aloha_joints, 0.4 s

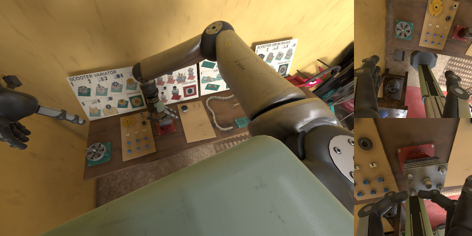R joints 97 12 -120 84 -69 20 -100, 504 -80 136, -21 -4 -98, -15 -99 8, 16, tips 0 -18 129, 23 101 131, 0 16 131, -23 100 131. L joints 152 45 -130 126 -74 38 -109, 415 251 421, 0 0 -100, 0 -100 0, 126, tips 0 76 145, 23 -74 147, 0 -74 147, -23 -74 147. Torso joints 863. Base. Head -23 57. Camera 120 -26 737, 50 -21 -84, -39 -92 0
[2.661, 0.789, -2.274, 2.202, -1.285, 0.658, -1.900, 1.00, 0.000, 0.076, 0.145, 0.023, -0.074, 0.147, 0.000, -0.074, 0.147, -0.023, -0.074, 0.147, 1.691, 0.207, -2.089, 1.461, -1.204, 0.356, -1.744, 0.13, 0.000, -0.018, 0.129, 0.023, 0.101, 0.131, 0.000, 0.016, 0.131, -0.023, 0.100, 0.131, 0.863, 0.000, 0.000, 0.000, -0.399, 0.992]

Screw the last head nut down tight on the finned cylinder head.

[2.661, 0.789, -2.274, 2.202, -1.285, 0.658, -1.900, 1.00, 0.000, 0.076, 0.145, 0.023, -0.074, 0.147, 0.000, -0.074, 0.147, -0.023, -0.074, 0.147, 1.707, 0.253, -2.074, 1.612, -1.167, 0.185, -1.634, 0.13, 0.000, -0.018, 0.129, 0.023, 0.103, 0.129, 0.000, 0.017, 0.130, -0.023, 0.103, 0.129, 0.863, 0.000, 0.000, 0.000, -0.398, 0.992]
